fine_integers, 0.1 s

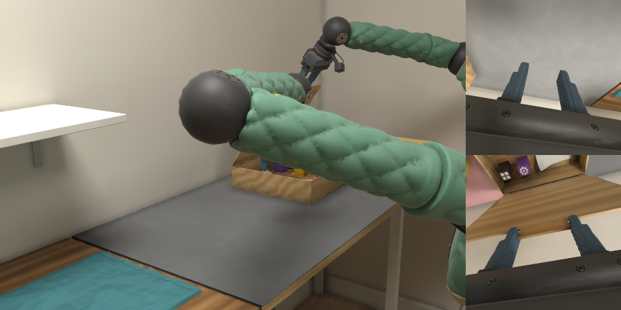R 762 -261 346, 57 0 -82, 0 100 0, 70. L 624 142 191, 34 0 -94, 0 100 0, 41. Base. Camera -121 1277 564, 59 -77 -25, -80 -60 -1
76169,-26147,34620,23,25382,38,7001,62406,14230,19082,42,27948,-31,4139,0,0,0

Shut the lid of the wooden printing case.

73468,-26062,32688,-61,25336,0,6494,62397,14263,19099,37,27947,-43,4139,-5,0,-2
